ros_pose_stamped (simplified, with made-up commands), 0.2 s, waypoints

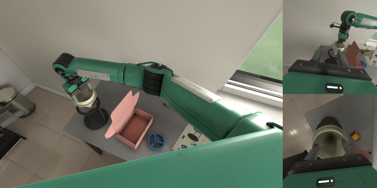R 591 200 291, -1 0 -100, 71 -70 0, 81. L 474 413 414, 75 -62 -23, -64 -77 0, 52. Base. Head -12 54. Camera 127 -11 867, 57 -12 -81, -21 -98 0
right_pose: {position: {x: 0.5912, y: 0.1998, z: 0.2914}, orientation: {x: -0.922, y: -0.386, z: 0.004, w: 0.001}}
right_gripper: {position: 0.0807}
left_pose: {position: {x: 0.4738, y: 0.4128, z: 0.4142}, orientation: {x: 0.737, y: -0.267, z: 0.585, w: 0.209}}
left_gripper: {position: 0.0518}
base: {forward: 0.0000, left: 0.0000, turn_left: 0.000}
head: {pan: -0.208, tilt: 0.940}

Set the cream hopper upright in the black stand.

right_pose: {position: {x: 0.5969, y: 0.2076, z: 0.2551}, orientation: {x: -0.922, y: -0.386, z: 0.002, w: 0.001}}
right_gripper: {position: 0.0834}
left_pose: {position: {x: 0.4736, y: 0.4126, z: 0.4143}, orientation: {x: 0.736, y: -0.267, z: 0.585, w: 0.209}}
base: {forward: 0.0000, left: 0.0001, turn_left: 0.000}
